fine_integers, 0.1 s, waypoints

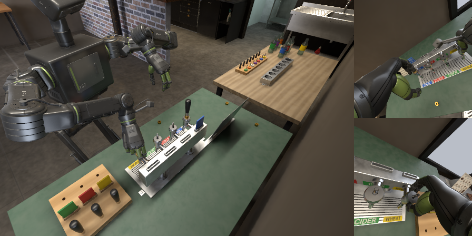R 477 -125 966, 0 1 -100, 80 -60 -1, 34, tips 15 22 124, 24 71 125, 7 72 125, -9 40 60, -21 40 54. L 414 124 1139, 0 -1 -100, -99 13 0, 51, tips 15 -14 124, 24 -80 126, 6 -79 125, -10 -40 66, -21 -39 60. Base. Camera 817 -446 1590, -34 64 -69, 87 49 3
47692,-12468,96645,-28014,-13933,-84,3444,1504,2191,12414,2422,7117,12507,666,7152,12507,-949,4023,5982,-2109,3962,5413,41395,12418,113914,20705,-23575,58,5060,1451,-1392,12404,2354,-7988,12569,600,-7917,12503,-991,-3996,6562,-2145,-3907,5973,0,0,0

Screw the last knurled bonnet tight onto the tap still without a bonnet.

47687,-12584,96703,-30634,-6786,-41,1969,1679,3842,12065,2323,6492,12350,606,6472,12318,-955,4029,5855,-2090,4002,5264,41378,12333,113923,20741,-23550,-26,5122,1458,-1402,12406,2396,-7966,12570,636,-7951,12505,-991,-3995,6570,-2138,-3932,5888,-17,-30,6
